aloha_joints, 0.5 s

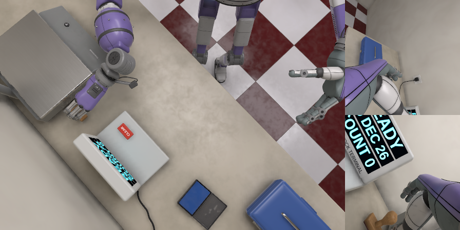R joints 11 58 6 113 -7 -69 44, 461 -548 102, 18 -63 -76, 81 -34 48, 62, tips 15 8 125, 21 85 126, 4 84 126, -12 86 122. L joints 74 25 -15 136 48 -96 132, 467 47 409, 37 -92 -10, -84 -38 40, 96, tips 15 12 123, 21 -106 124, 4 -106 125, -13 -107 122. Torso joints 482. Camera 601 -242 1020, -14 0 -99, -4 100 1
[1.289, 0.443, -0.269, 2.374, 0.830, -1.668, 2.304, 1.00, 0.015, 0.012, 0.123, 0.021, -0.106, 0.124, 0.004, -0.106, 0.125, -0.013, -0.107, 0.122, 0.188, 1.010, 0.110, 1.976, -0.122, -1.208, 0.772, 0.65, 0.015, 0.008, 0.125, 0.021, 0.085, 0.126, 0.004, 0.084, 0.126, -0.012, 0.086, 0.122, 0.482]

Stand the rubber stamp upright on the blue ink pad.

[1.289, 0.443, -0.269, 2.374, 0.830, -1.668, 2.304, 1.00, 0.015, 0.012, 0.123, 0.021, -0.106, 0.124, 0.004, -0.106, 0.125, -0.013, -0.107, 0.122, 0.202, 0.979, 0.085, 1.832, -0.167, -1.069, 0.799, 0.47, 0.015, 0.015, 0.125, 0.021, 0.077, 0.126, 0.004, 0.073, 0.126, -0.012, 0.076, 0.122, 0.482]
